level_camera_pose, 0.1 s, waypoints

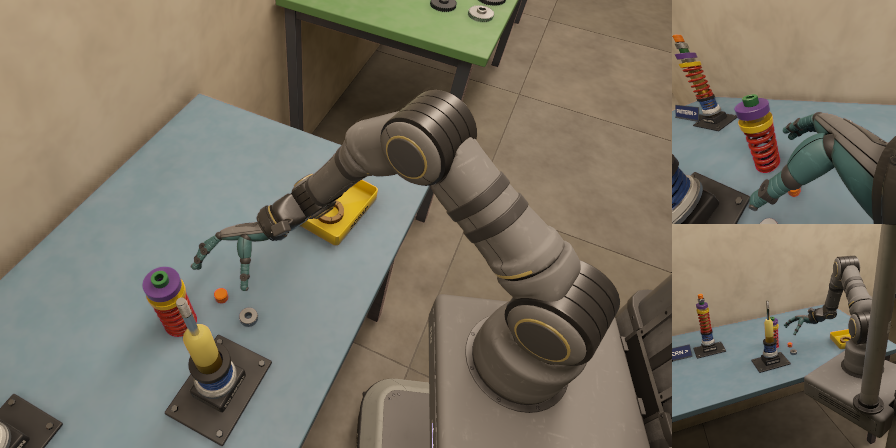R -177 741 444, -33 63 -71, -91 -1 42, 81, tips 13 -10 104, 20 88 104, 6 89 105. Base. Camera 852, 3 80 60, 100 -4 0
R456685361467563429409499542081t500500500i500500500m500500500 B500500500

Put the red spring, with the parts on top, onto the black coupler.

R446686369455557431416500555081t500499500i500499500
